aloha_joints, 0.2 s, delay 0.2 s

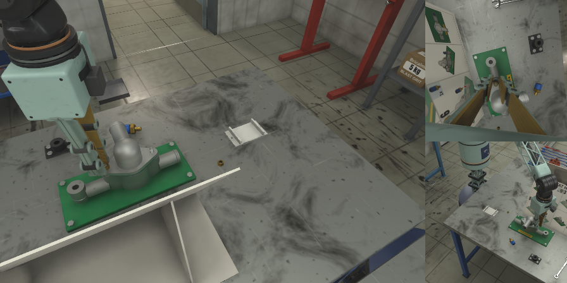R joints 30 69 44 0 67 -8, 955 -540 99, 0 0 -100, -37 -93 0, 20. Torso joints 228. Camera 923 -121 538, -33 -60 -73, -88 47 2
[0.528, 1.209, 0.773, -0.001, 1.163, -0.146, 0.11, 0.228]

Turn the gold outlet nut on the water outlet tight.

[0.522, 1.198, 0.800, -0.004, 1.145, -0.820, 0.11, 0.228]
